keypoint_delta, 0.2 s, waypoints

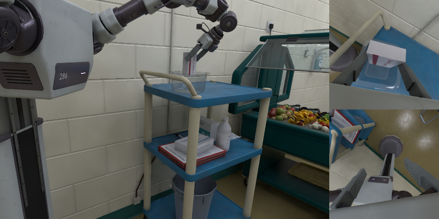R 22 -115 438, -20 95 24, 1 24 -97, 104. L 134 8 1008, -56 70 45, 62 -1 79, 79. Camera 528, 1 26 97, 100 -3 0

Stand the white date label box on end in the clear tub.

R500500499500500501500500501 L501559498496496500501496507
